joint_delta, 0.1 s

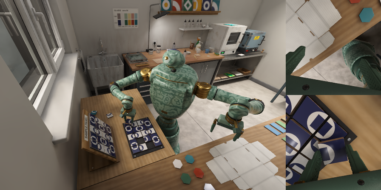R joints 70 49 -68 121 117 -123 94, 416 -207 50, -1 0 -100, 28 -96 0, 49. L joints 95 89 -62 121 159 -143 91, 346 425 230, 0 0 -100, 0 -100 0, 110. Torso joints 292. Base. Camera 993 249 847, -70 -40 -59, -51 86 2

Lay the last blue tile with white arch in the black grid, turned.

R518403490427491477446490 L499501499500498503497500 B500500500
